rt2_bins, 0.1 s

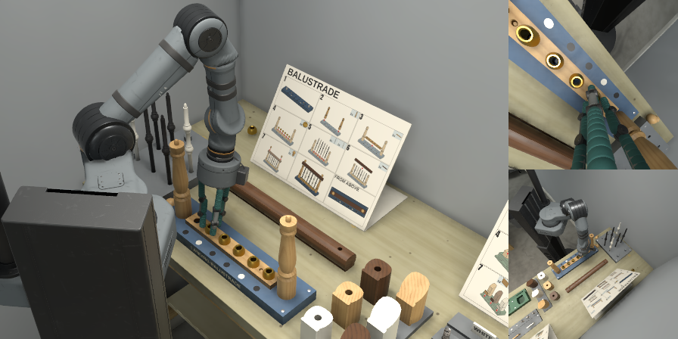R 326 -132 923, -15 13 -98, -75 64 20, 30. Base. Camera -885 -385 2083, 78 9 -63, 11 -99 -1

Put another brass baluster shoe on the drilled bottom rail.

0 128 128 128 128 128 128 178 128 128 128
